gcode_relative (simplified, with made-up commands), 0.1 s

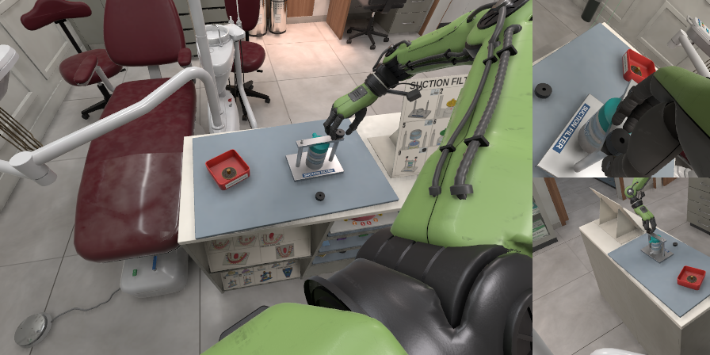R 437 -489 154, 4 3 -100, 27 96 4, 36, tips 15 21 124, 24 72 126, 7 72 126, -10 40 66. Base. Camera 113 -38 633, 50 -30 -81, -52 -86 0

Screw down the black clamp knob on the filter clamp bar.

G91 G1 X0.8 Y0.0 Z3.0 A-1.1 B1.9 C4.0 S36.2
